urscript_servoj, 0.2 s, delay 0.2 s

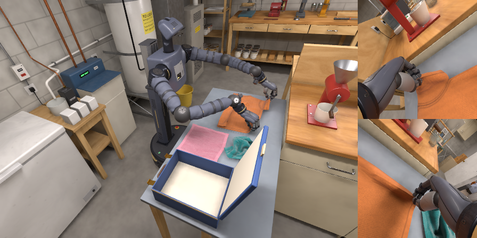R joints 70 36 -74 86 39 -63 55, 687 -180 44, 13 0 -99, 99 -1 13, 0, tips 16 40 123, 21 55 125, 4 56 125, -13 52 121, -28 53 109. L joints 75 22 -72 66 42 -62 46, 749 132 75, 12 0 -99, -99 1 -12, 0, tips 16 -41 123, 21 -56 125, 4 -56 125, -12 -52 121, -28 -53 109. Torso joints 609. Base. Camera 712 -1103 854, -39 66 -64, 89 44 -9
servoj([1.2167, 0.6359, -1.2926, 1.4932, 0.6767, -1.1052, 0.9601]) # right
rq_move(254) # right
set_thumb([0.016, 0.040, 0.123]) # right
set_index([0.021, 0.055, 0.125]) # right
set_middle([0.004, 0.056, 0.125]) # right
set_ring([-0.013, 0.052, 0.121]) # right
set_little([-0.028, 0.053, 0.109]) # right
servoj([1.3089, 0.3919, -1.2591, 1.1464, 0.7333, -1.0790, 0.8076]) # left
rq_move(255) # left
set_thumb([0.016, -0.041, 0.123]) # left
set_index([0.021, -0.056, 0.125]) # left
set_middle([0.004, -0.056, 0.125]) # left
set_ring([-0.012, -0.052, 0.121]) # left
set_little([-0.028, -0.053, 0.109]) # left
set_torso([0.609])
set_base([0.000, 0.000, 0.0000])

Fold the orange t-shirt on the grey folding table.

servoj([1.2032, 0.6902, -1.3053, 1.6161, 0.5814, -1.1079, 1.0539]) # right
rq_move(255) # right
set_thumb([0.016, 0.043, 0.122]) # right
set_index([0.021, 0.053, 0.124]) # right
set_middle([0.004, 0.055, 0.125]) # right
servoj([1.2951, 0.5011, -1.2476, 1.4119, 0.6458, -1.1601, 0.9381]) # left
rq_move(254) # left
set_thumb([0.016, -0.043, 0.123]) # left
set_index([0.021, -0.052, 0.124]) # left
set_middle([0.004, -0.055, 0.125]) # left
set_little([-0.027, -0.054, 0.109]) # left
set_torso([0.610])
set_base([0.000, 0.000, -0.0005])
